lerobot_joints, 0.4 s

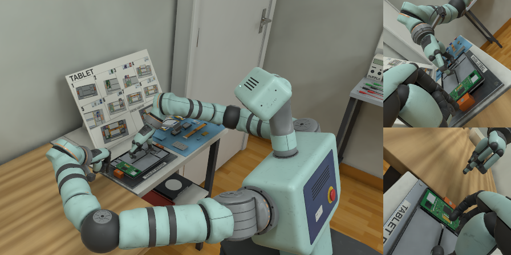R joints 93 32 -47 84 106 -84 8, 599 57 37, 4 4 -100, 18 98 4, 27, tips 13 12 91, 13 66 91, 5 37 58. L joints 86 76 -57 85 -60 76 91, 603 209 64, 3 -33 -94, -8 94 -33, 0, tips 18 -37 67, 15 -39 104, 5 -37 62. Torso joints 82. Base. Camera -104 866 814, 46 -73 -52, -81 -58 10
{"right_j1.pos": 92.6, "right_j2.pos": 32.4, "right_j3.pos": -46.7, "right_j4.pos": 83.6, "right_j5.pos": 105.9, "right_j6.pos": -84.2, "right_j7.pos": 7.9, "right_grip.pos": 33, "right_thumb_x.pos": 13.1, "right_thumb_y.pos": 12.0, "right_thumb_z.pos": 90.5, "right_index_x.pos": 13.3, "right_index_y.pos": 66.0, "right_index_z.pos": 91.5, "right_middle_x.pos": 5.3, "right_middle_y.pos": 37.1, "right_middle_z.pos": 58.2, "left_j1.pos": 85.8, "left_j2.pos": 76.4, "left_j3.pos": -57.2, "left_j4.pos": 85.0, "left_j5.pos": -60.2, "left_j6.pos": 75.6, "left_j7.pos": 90.8, "left_grip.pos": 0, "left_thumb_x.pos": 17.8, "left_thumb_y.pos": -37.1, "left_thumb_z.pos": 67.4, "left_index_x.pos": 14.7, "left_index_y.pos": -38.6, "left_index_z.pos": 104.1, "left_middle_x.pos": 5.2, "left_middle_y.pos": -36.7, "left_middle_z.pos": 62.3, "t1.pos": 81.5, "forward.pos": 0.0, "left.pos": 0.0, "turn_left.pos": 0.0}

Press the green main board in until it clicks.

{"right_j1.pos": 85.3, "right_j2.pos": 48.6, "right_j3.pos": -43.8, "right_j4.pos": 100.1, "right_j5.pos": 103.4, "right_j6.pos": -80.8, "right_j7.pos": 25.0, "right_grip.pos": 33, "right_thumb_x.pos": 12.7, "right_thumb_y.pos": 12.3, "right_thumb_z.pos": 90.5, "right_index_x.pos": 12.8, "right_index_y.pos": 66.1, "right_index_z.pos": 91.5, "right_middle_x.pos": 5.3, "right_middle_y.pos": 36.6, "right_middle_z.pos": 62.4, "left_j1.pos": 87.3, "left_j2.pos": 71.8, "left_j3.pos": -58.1, "left_j4.pos": 87.8, "left_j5.pos": -62.3, "left_j6.pos": 68.8, "left_j7.pos": 98.6, "left_grip.pos": 0, "left_thumb_x.pos": 17.8, "left_thumb_y.pos": -37.3, "left_thumb_z.pos": 67.4, "left_index_x.pos": 14.1, "left_index_y.pos": -39.3, "left_index_z.pos": 104.1, "left_middle_x.pos": 5.1, "left_middle_y.pos": -36.1, "left_middle_z.pos": 62.5, "t1.pos": 81.5, "forward.pos": 0.0, "left.pos": 0.1, "turn_left.pos": 0.0}
